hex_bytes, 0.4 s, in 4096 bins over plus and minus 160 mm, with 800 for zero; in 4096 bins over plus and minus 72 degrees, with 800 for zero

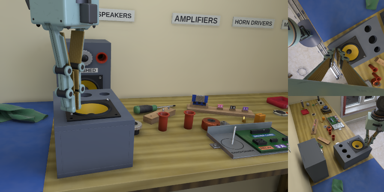R -154 190 524, 0 100 0, 36 0 93, 7. Camera 369, 2 31 95, 100 -5 0

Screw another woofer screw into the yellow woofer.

80C80C847800800800F89
